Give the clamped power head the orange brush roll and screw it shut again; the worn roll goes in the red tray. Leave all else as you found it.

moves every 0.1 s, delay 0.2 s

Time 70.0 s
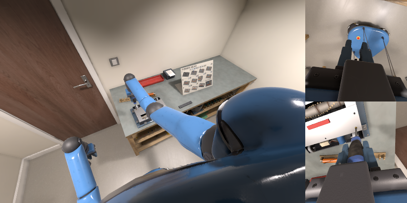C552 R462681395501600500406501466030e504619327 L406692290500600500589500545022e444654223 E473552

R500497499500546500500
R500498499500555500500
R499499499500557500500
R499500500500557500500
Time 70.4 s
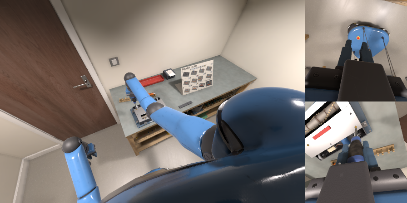C552 R462679394500600499401500513030e504620327 L406692289500600500589500545022e444654222 E473552

R499499501500556500500
R500499501500557500500
R500500500500557500500
R500500500500557500500
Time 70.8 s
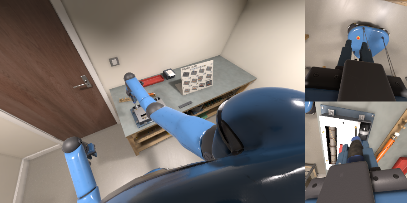C552 R461679395500600500446500584030e504619327 L406692289500600500589500545022e444654222 E473552

R500499500500557501500
R500499500500557501500
R501499500499557500500
R501499500499557500500
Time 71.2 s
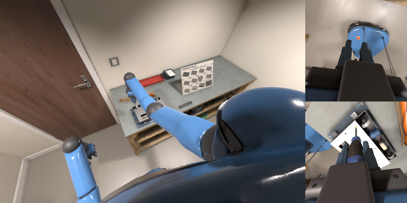C552 R461679395499600500529500596030e504620327 L406692289500600500589500545022e444654222 E473552

R501499500500556500500
R501500500500557500500
R500500500500557500500
R500499500500557500500
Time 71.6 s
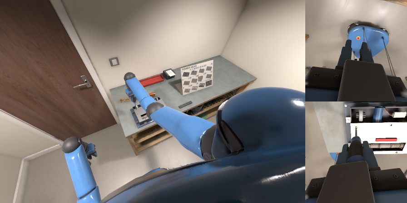C552 R462679395500600500592500539030e504619327 L406692289500600500589500545022e444654222 E473552

R500499499500557500500
R501499499500557501500
R501500499500556501500
R501500500500556500500
